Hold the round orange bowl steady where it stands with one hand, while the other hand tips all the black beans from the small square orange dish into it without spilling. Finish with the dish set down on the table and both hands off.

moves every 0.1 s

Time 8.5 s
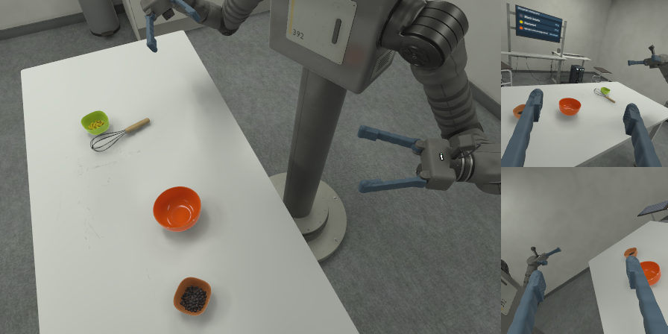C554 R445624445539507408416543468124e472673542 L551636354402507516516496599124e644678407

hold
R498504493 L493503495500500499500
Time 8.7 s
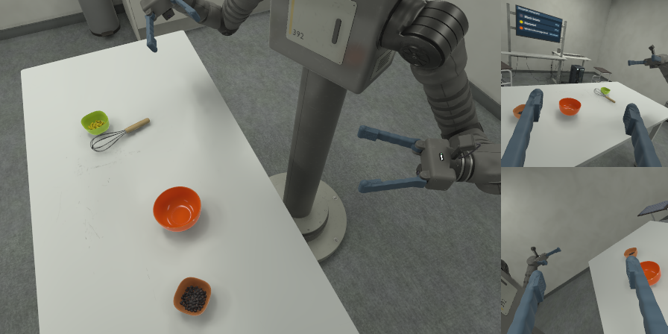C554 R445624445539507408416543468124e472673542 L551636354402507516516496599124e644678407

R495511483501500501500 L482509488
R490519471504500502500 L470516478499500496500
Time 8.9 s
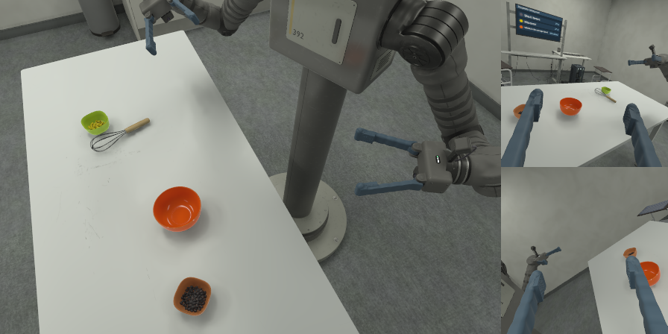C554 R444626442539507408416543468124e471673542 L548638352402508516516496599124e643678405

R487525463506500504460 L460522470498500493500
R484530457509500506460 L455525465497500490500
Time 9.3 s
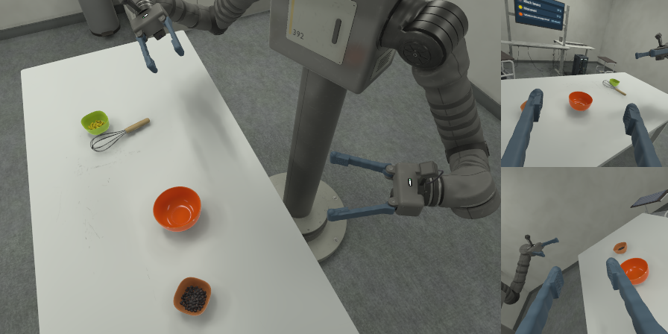C554 R439636428539518410413540471061e462670539 L533646341403517517517497599124e641677389

R479539452511501508500 L451530458497500487500e479490439
R479540452511501508500 L451531458497500487500e476488441
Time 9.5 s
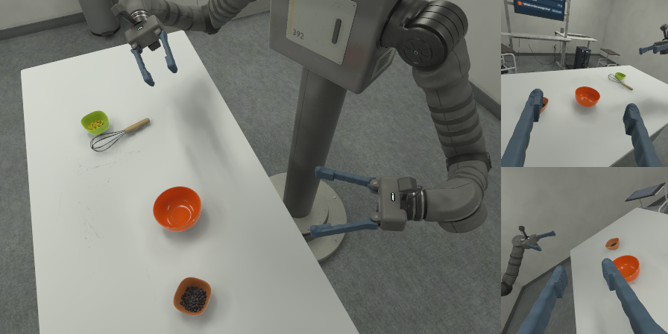C554 R436642421538525411412538473055e456668537 L525651334405524517517497598124e637676379

R479541453512501508500 L451533458497500487500e473487444
R480541454512501508500 L452534458497499487500e469487448
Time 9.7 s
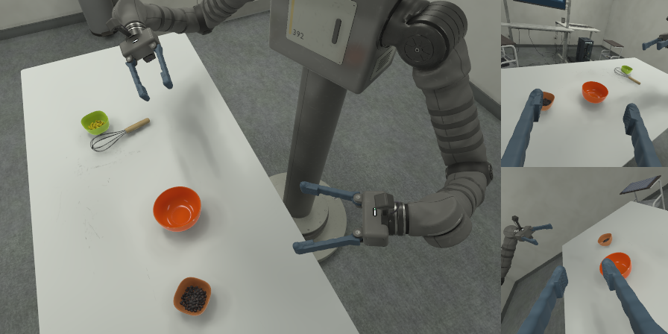C554 R432648413537532413410536476055e450666533 L517656327407531518518498598124e633674370

R480542455512501508500e469492469 L452534458497499487500e465487452
R481543455511501508500 L452535459496499487500e461488456
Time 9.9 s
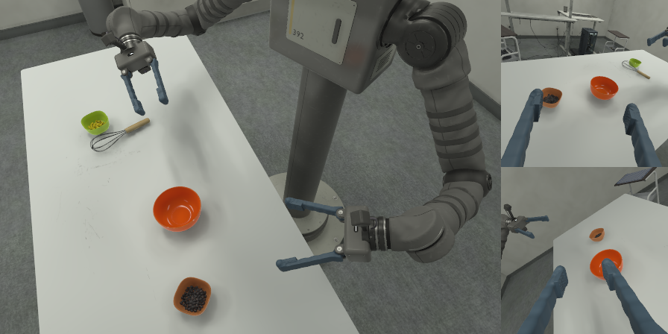C554 R429655406535539415409534478055e444665529 L509661321409538517517498598124e628672362

R482544455511501508500 L452536461496500488500
R484545455511501508500 L452538463496500488500
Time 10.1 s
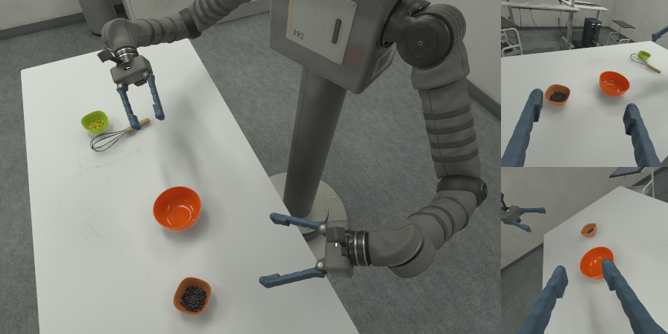C554 R427660400534544417408532479055e441664523 L503666316411543517518498598124e621670355

R486545456511501508500 L452540465497500488500
R488545457511501508500 L452541468497500488500
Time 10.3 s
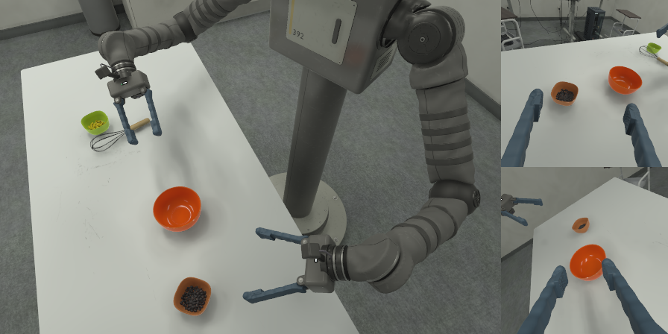C554 R424670391531552420406528482055e437664516 L494674309415550516518499598124e613668349

R491544459511501508500 L452542472497499488500e446492478
R494543462510501507500 L455541477497499488500e448493484
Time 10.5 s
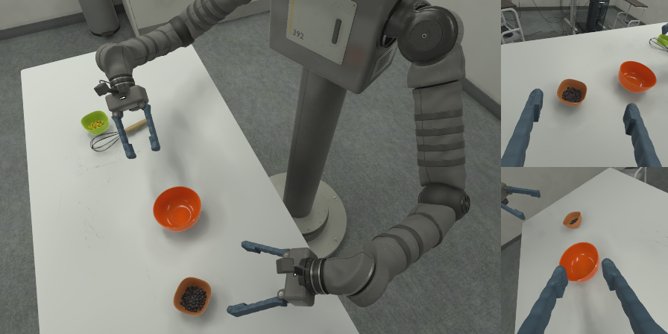C554 R423677384529558424405526483055e435664510 L486681304418556516518499598124e605666345

R497540465509501507500 L458541483497499489500
R500537469507501505500 L462538489497500491500
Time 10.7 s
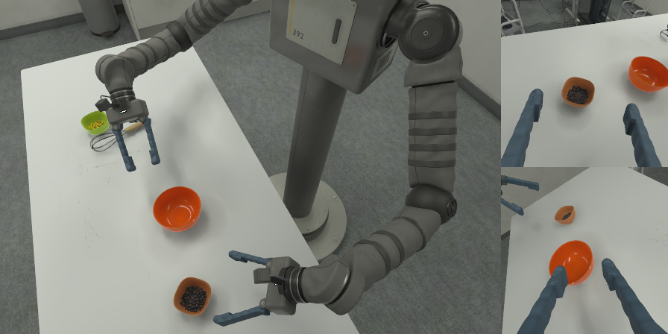C554 R422683379527563427404523485055e434664503 L479687301422561515518499598124e597665342

R503533472505501504500e504509471 L466536494498500494500
R504526480e506509478 L475528498498500496500
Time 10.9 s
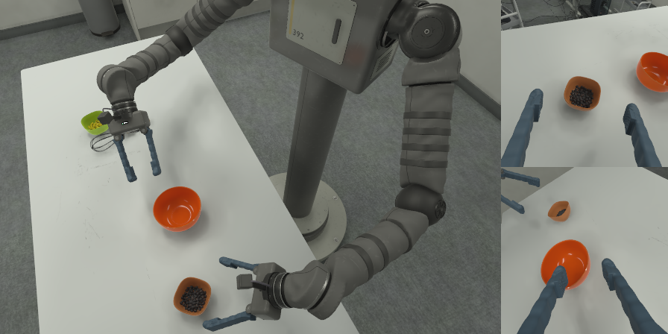C554 R423689374525565428403522486055e434665499 L474693301424563515519500598124e590664341

R503515488502500502500 L485517500
hold
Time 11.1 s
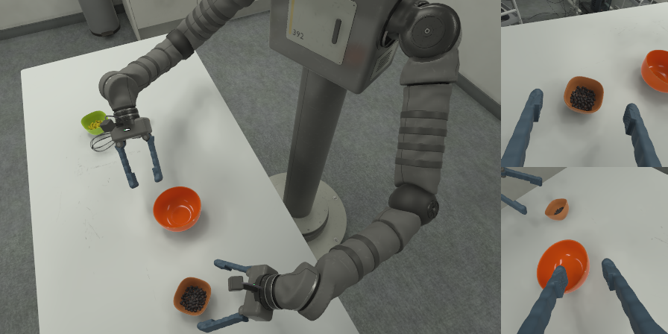C554 R423691372525566429403521486055e435666496 L472696301425564514519500598124e586665342

hold
hold
hold
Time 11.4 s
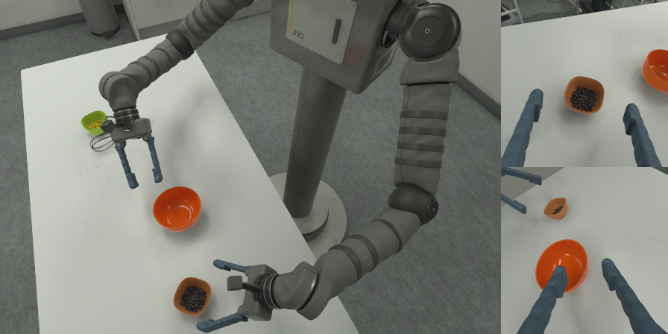C554 R423691372524566429403520486055e435666495 L471696301425565514518500598124e586665342

R503509493 L492509502
R505519486 L485518504
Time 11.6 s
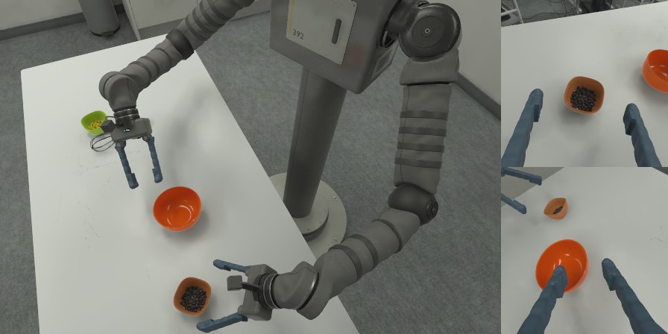C554 R423692372524566429403520486055e435667495 L471696301425565514518500598124e586665342

R508528478 L477527506
R509531475 L474531506
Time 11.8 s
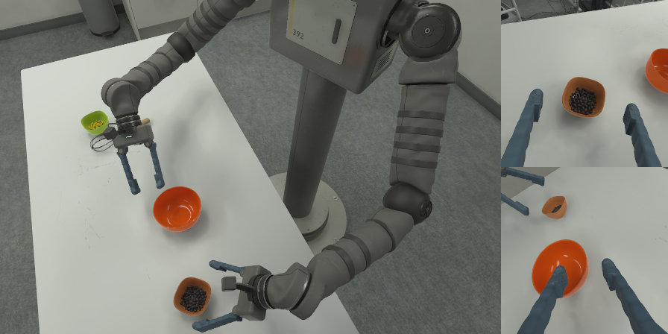C554 R425696369525566429403521486055e436668492 L468700302425565514518500598124e583666343

R509531476 L474530505
R508529478 L476529505
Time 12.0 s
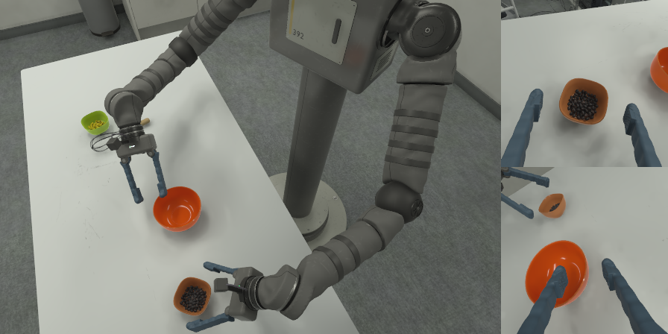C554 R426701365525566429403521486055e438670489 L463705303425565514519500598124e578667345

R506523482 L480523504
R505518486500501500460 L485518503500499500460
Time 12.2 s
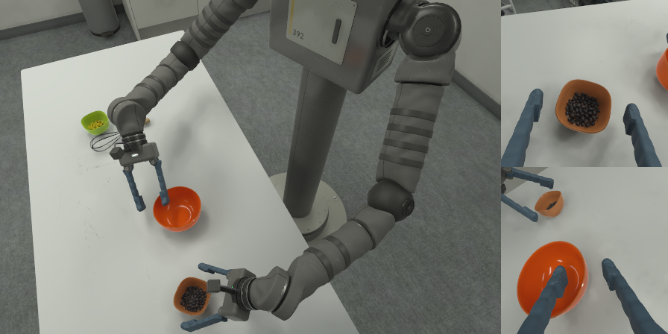C554 R427704362525566429403521486055e440671486 L460709303425565514519500598124e574667346

R503512491500501500460 L490512501500499500460
R502507495500501500460 L495507501500500500460
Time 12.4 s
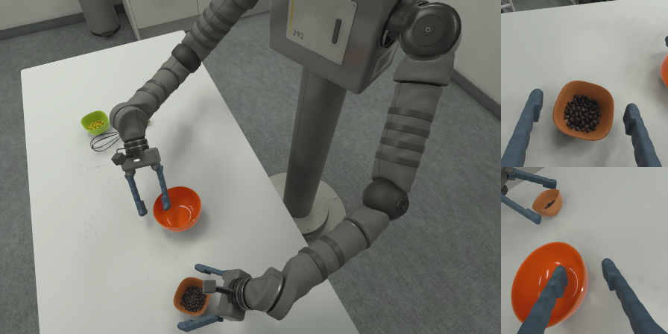C554 R428708360524566429403521486052e441672484 L458712304425564514518500598124e572667347

R501503498500500500460 L498503500
R500501499500500500471 L499501500500500500500
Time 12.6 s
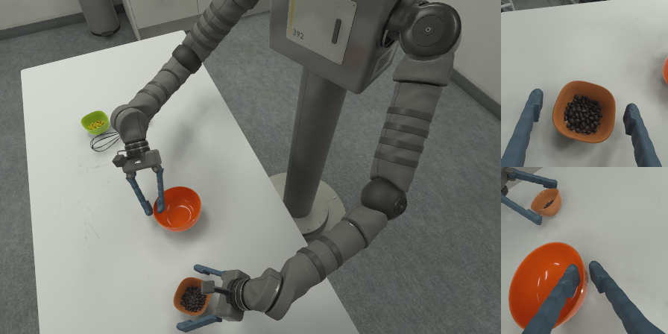C554 R428709359524566429403521486015e441672483 L457713304425564514518500598124e571667347

hold
hold
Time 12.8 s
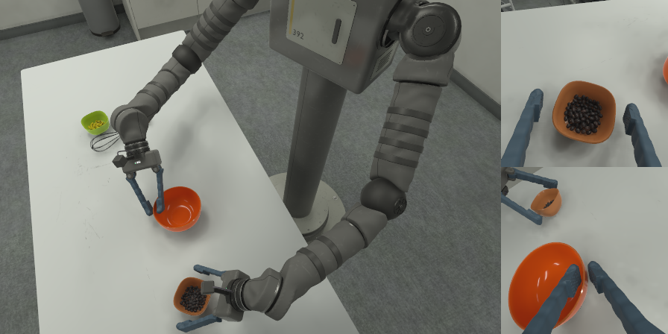C554 R428709359524566429403521486004e441672483 L457713304425564514518500598117e571667347

L500500500500500500460
hold
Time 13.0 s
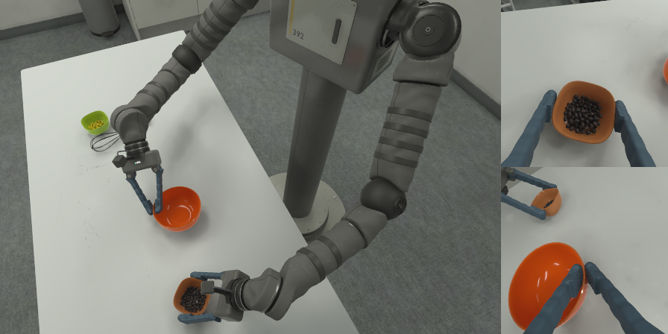C554 R428709359524566429403521486003e441672483 L457713304425564514518500598086e571667347

hold
hold
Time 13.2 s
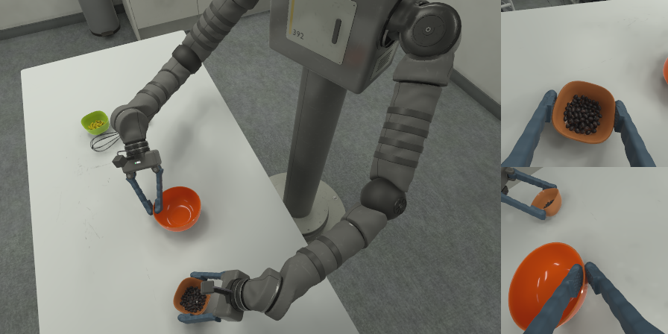C554 R428709359524566429403521486003e441672483 L457713304425564514518500598085e571667347

hold
L500498500500500500490
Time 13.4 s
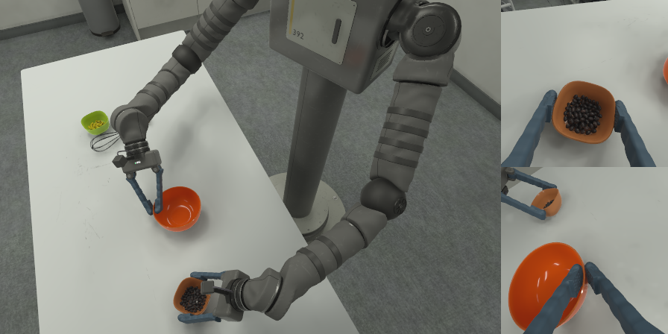C554 R428709359524566429403521486003e441672483 L457713304425564514518500598085e571667347

L500490501e501501501
L500479502
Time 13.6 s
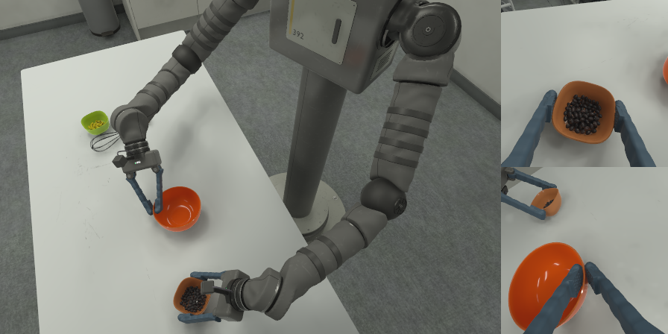C554 R428709359524566429403521486003e441672483 L457712304425565514518500598085e571667347

L500467505500501500500
L499459510501502499500
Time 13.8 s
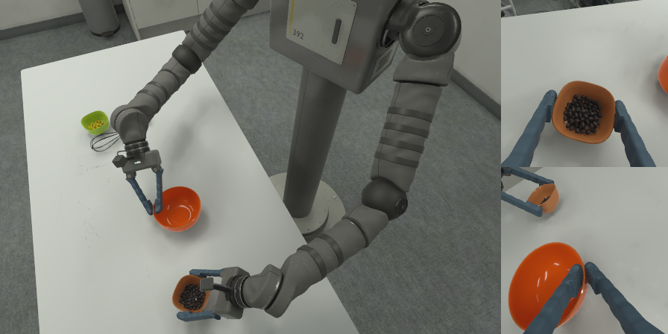C554 R428709359524566429403521486003e441672483 L457708304425565514518500598085e572667346

L498454521506502498500
L496453533512500496500
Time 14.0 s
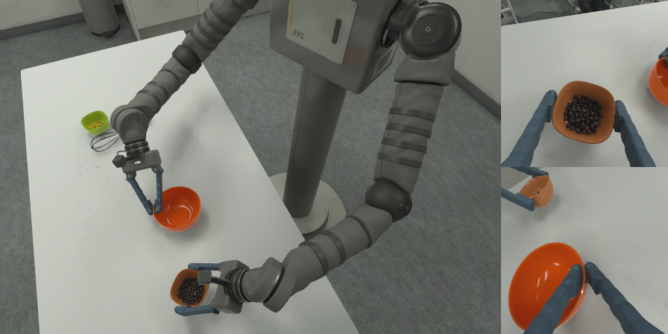C554 R428709359524566429403521486003e441672483 L457700306425565515519499598085e573665344

L494458547518498494500e496495496
L493466557521497492500e493499502
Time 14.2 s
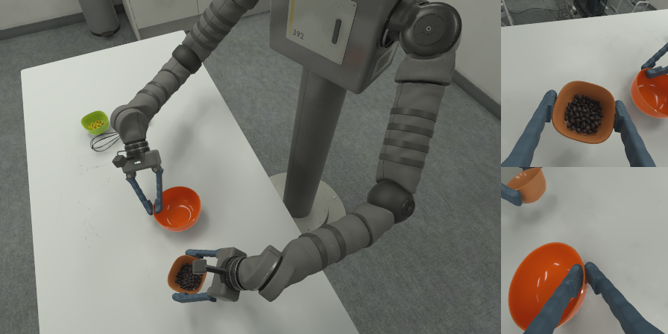C554 R428709359524566429403521486003e441672483 L456693313427566520518490598085e574664343

L492476564523496490500e490504507
L492484568522496489500
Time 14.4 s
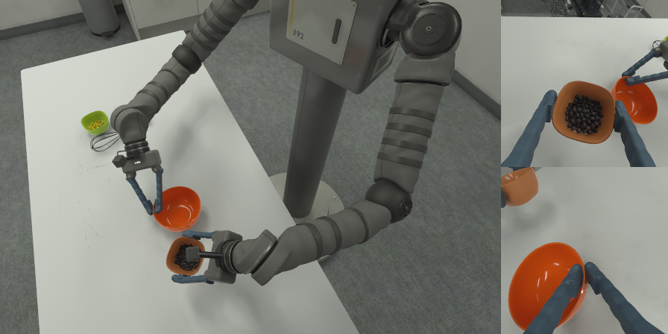C554 R428709359524566429403521486003e441672483 L455688323430566527515477596085e572664344

L492492570522495488500
L492497571521495487500
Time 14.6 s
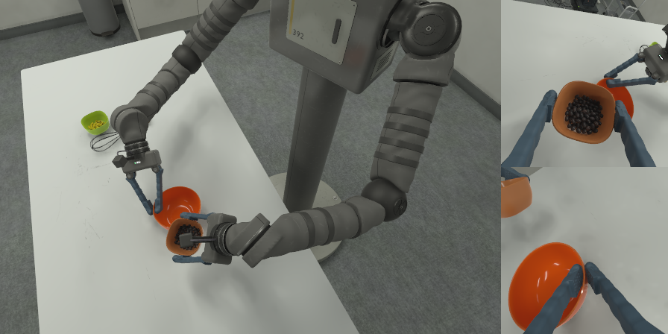C554 R428709359524566429403521486003e441672483 L453686334433567533510465593085e570665346

L492502570521495486500
L492505568520495486500e481511520
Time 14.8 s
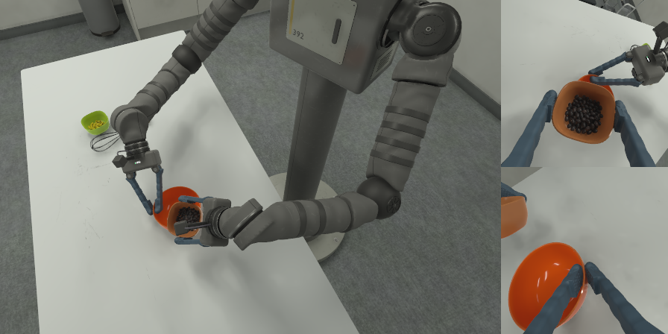C554 R428709359524566429403521486003e441672483 L452686346437568539504453588085e568667348

L492509564518494486500e482513522
L493511558515494487500e484514524
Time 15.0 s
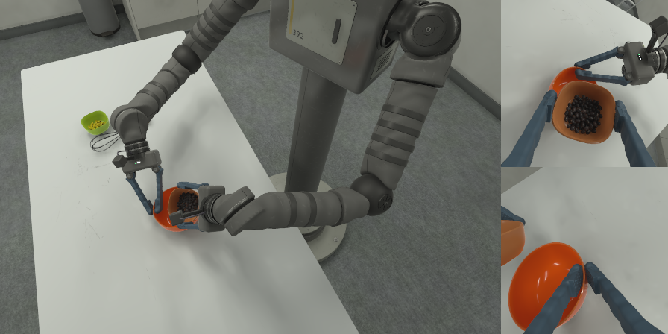C554 R428709359524566429403521486003e441672483 L451688356441568544497444583085e565669351

L494513552512494489500e490513521
L495513545509495492500e495509514
